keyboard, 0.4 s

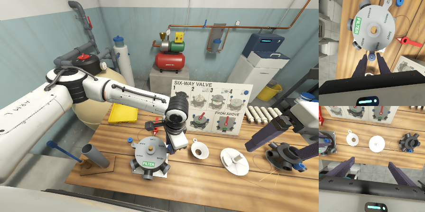R 335 307 120, 0 100 0, 99 0 -16, 128. L 51 482 202, 0 100 0, -30 0 95, 35. Base. Head 9 46. Camera 586, 0 72 69, 100 0 0

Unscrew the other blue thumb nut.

L> q5 x22
